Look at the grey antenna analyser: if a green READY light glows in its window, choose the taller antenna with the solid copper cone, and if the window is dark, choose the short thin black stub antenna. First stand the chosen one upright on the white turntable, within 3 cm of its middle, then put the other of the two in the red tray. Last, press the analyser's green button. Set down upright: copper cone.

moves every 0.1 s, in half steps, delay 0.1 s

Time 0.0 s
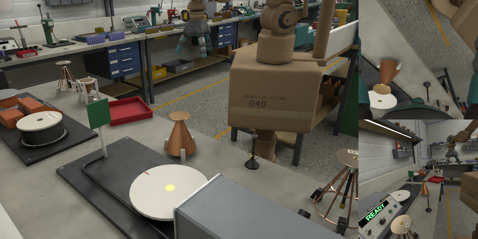C526 R520560535500600500597500474133t500420620i570540620m430540620e600443552

hold
R495502482500508500500t500504500i497498500m503498500
R488508455500518500500t500507500i494496500m506496500
R479512430500528500500t500510500i492495500m508495500
R475514416500534500500t500510499i491495499m509495499
R475516412500536500500t500511499i491495499m509495499
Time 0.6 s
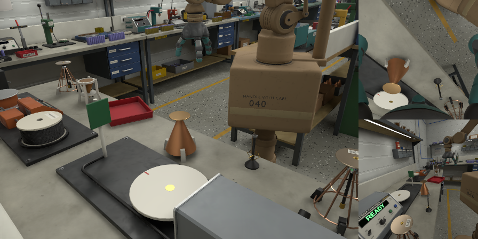C526 R517562523500600501590500457119t500430620i561535620m439535620e593444549

R476516411498538501500t500511499i491495499m509495499
R476516409497538499500t500502500i499500500m501500500
R476516409497538499500t500509501i490494501m510494501
R474516410500536500500t500503500i498499500m502499500
R474514410500536500500t500504500i496498500m504498500
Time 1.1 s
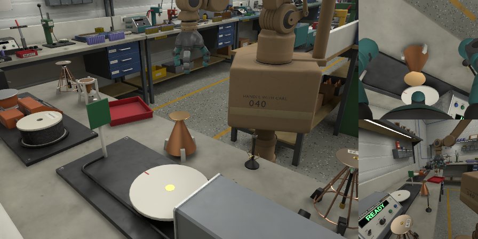C526 R511566501500600500573500431099t500441620i552530620m448530620e582448541

R476516411498538501500t500506499i493496499m507496499
R476518411498538501500t500515498i482490497m518490497
R476522414498538501500t500502500i497498500m503498500
R476526414497536499500t500495500i505503500m495503500
R477536422497536499500
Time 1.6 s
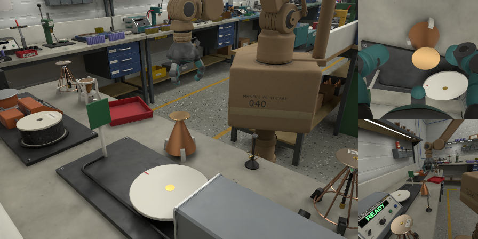C526 R504571478500600500546500411077t500449619i542524619m458524619e572454528

R480548431500534500500t500495500
R485554449500532500500
R492554468500526500500
R497540486498518501500
hold
